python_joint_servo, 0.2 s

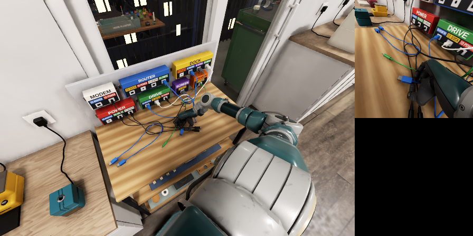R joints -11 59 -2 79 108 -57 -44, 397 -397 -1, -18 39 -90, 92 39 -1, 9, tips 18 29 106, 18 64 107, 6 43 74, -10 40 66, -21 39 59. Torso joints 758. Base. Head -46 52. Camera 104 -60 672, 43 -44 -79, -72 -70 0
arm.servo_j([-0.196, 1.038, -0.038, 1.374, 1.879, -1.001, -0.769])
arm.gripper.move(0.009)
arm.move_thumb(0.018, 0.029, 0.106)
arm.move_index(0.018, 0.064, 0.107)
arm.move_middle(0.006, 0.043, 0.074)
arm.move_ring(-0.010, 0.040, 0.066)
arm.move_little(-0.021, 0.039, 0.059)
torso.move(0.758)
base.move(0.000, 0.000, 0.000)
head.move(-0.800, 0.900)

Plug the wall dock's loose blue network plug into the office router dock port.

arm.servo_j([-0.193, 1.038, -0.041, 1.371, 1.878, -1.002, -0.768])
arm.move_index(0.018, 0.064, 0.108)
base.move(0.000, 0.000, 0.001)
